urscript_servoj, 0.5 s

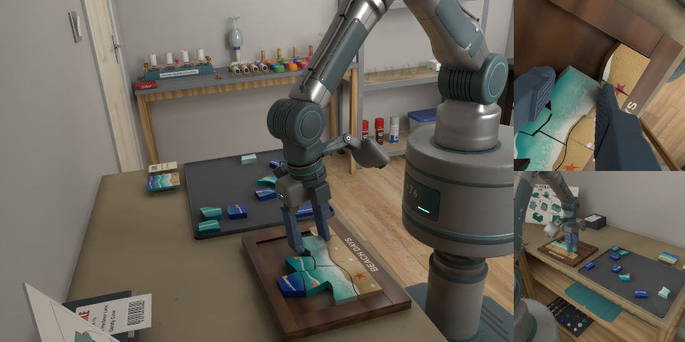R joints -21 43 92 2 57 -79, 546 202 47, -19 -4 -98, -97 -13 20, 47. Torso joints 90. Base. Camera 856 877 515, -25 -88 -40, -95 30 -8
servoj([-0.3603, 0.7438, 1.6048, 0.0350, 0.9861, -1.3706])
rq_move(122)
set_torso([0.090])
set_base([0.000, 0.000, 0.0000])

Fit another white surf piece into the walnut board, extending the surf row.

servoj([-0.3594, 0.7472, 1.6168, 0.0391, 0.9666, -1.3840])
rq_move(94)
set_base([0.000, 0.000, -0.0001])
